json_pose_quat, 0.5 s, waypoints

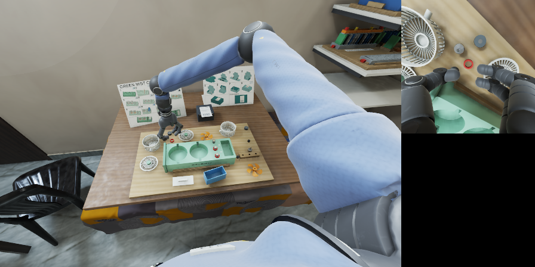R 811 -48 872, 0 0 -100, 41 -91 0, 32, tips 0 -28 159, 15 26 160, -15 26 160. Base. Head -18 47. Camera 135 -28 1593, 65 -21 -73, -30 -95 0
{"arm": {"position": [0.811, -0.048, 0.872], "rotation": [0.002, 0.977, 0.212, -0.001], "gripper": 0.032, "thumb": [0.000, -0.028, 0.159], "index": [0.015, 0.026, 0.160], "middle": [-0.015, 0.026, 0.160]}, "base": [0.000, 0.000, 0.000], "head": [-0.307, 0.815]}

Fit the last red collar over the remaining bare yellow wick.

{"arm": {"position": [0.814, -0.044, 0.838], "rotation": [0.009, 0.982, 0.190, 0.003], "gripper": 0.022, "thumb": [0.000, -0.022, 0.156], "index": [0.015, 0.021, 0.158], "middle": [-0.015, 0.021, 0.158]}}
